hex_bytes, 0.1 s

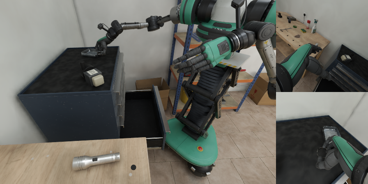R -272 356 913, -29 91 -30, -70 1 71, 21, tips 18 21 107, 17 70 108, 6 44 67, -10 41 59, -22 41 54. L 159 197 463, -69 53 50, 60 2 80, 96, tips 15 12 123, 21 -106 124, 4 -106 125, -13 -107 122, -28 -104 102. Camera 1373, -1 60 80, 100 2 0

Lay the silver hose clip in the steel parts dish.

7E59358007D67E8852EE2800800800800800800800800800800800800800800800800800800800800800000800800800800800800800800800800800800800800800
